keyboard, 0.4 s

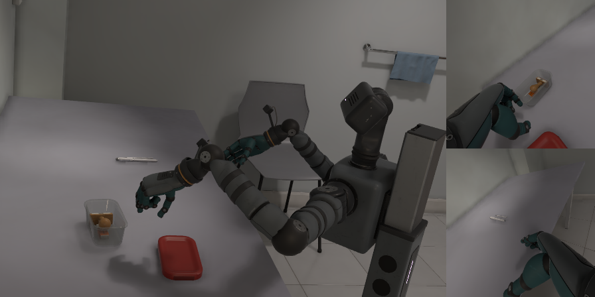R 133 712 1866, -57 57 -59, -55 26 79, 96, tips 15 -12 123, 21 106 124, 4 106 125, -13 107 122, -28 104 102. L -81 672 1339, -11 98 16, 99 11 1, 21, tips 15 -22 125, 15 -73 126, 6 -43 74, -10 -41 65, -21 -39 58. Camera 1535, 5 34 94, 99 -15 0

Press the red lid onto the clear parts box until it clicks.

L> d68 f16 s25 k8 q10 l6 x1 ring 0 1 0
